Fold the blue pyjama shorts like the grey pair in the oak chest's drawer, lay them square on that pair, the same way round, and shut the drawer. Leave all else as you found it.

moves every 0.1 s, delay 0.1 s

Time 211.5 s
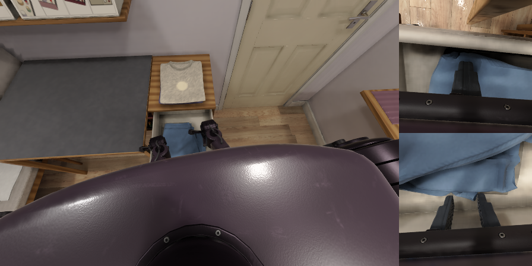C567 R509708323497600500494500600034e547621247 L441712304486599499494500600000e447621224

R504505505500500498500
R503507503500500498500
R501508501
R501508500501500499500
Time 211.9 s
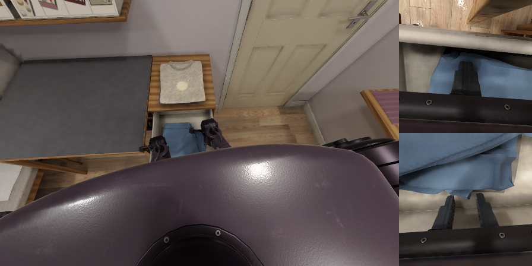C567 R510710325500600500494500600031e547621250 L441712304486599499494500600000e447621224

R500507499500500499500
R500504499500500499500
R500501500
hold
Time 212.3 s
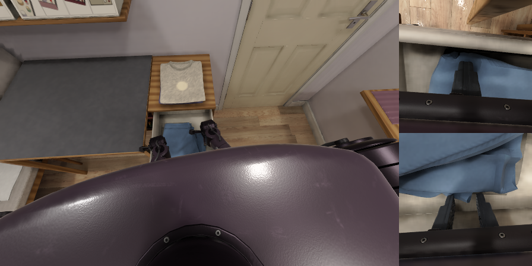C567 R510713325501600500494500600031e546621251 L441712304486599499494500600000e447621224

hold
hold
R500501499
R500502499
R500502499
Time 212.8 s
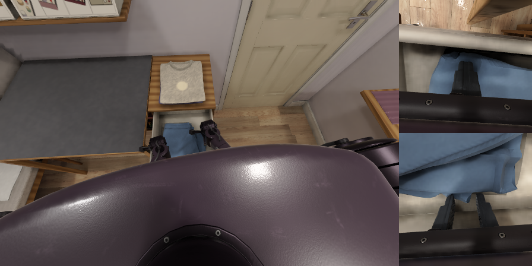C567 R510714325501600500494500600031e546621251 L441712304486599499494500600000e447621224

R500502499
R500503499
R500503500
R500502500
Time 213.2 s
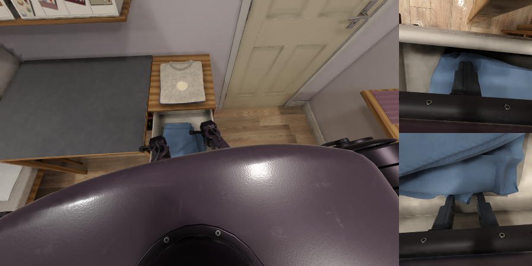C567 R511715325501600500494500600031e546621252 L441712304486599499494500600000e447621224

R500503499
hold
hold
hold
